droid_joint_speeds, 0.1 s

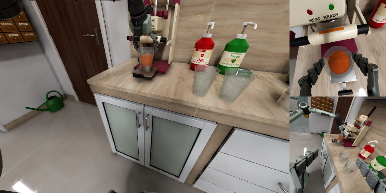R joints 69 58 0 118 -65 89 1, 413 -195 1156, 46 80 -38, 88 -46 10, 116. L joints -48 141 60 82 -82 65 41, 726 251 994, 59 2 -81, 3 -100 0, 91. Torso joints 221. Camera 150 33 1099, 77 30 -56, 37 -93 0

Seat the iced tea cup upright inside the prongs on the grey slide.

[0.00, 0.00, 0.00, 0.00, 0.00, 0.00, 0.00, 0.00, 0.00, 0.00, 0.00, 0.00, 0.00, 0.00, 0.00, 0.05, 0.000]
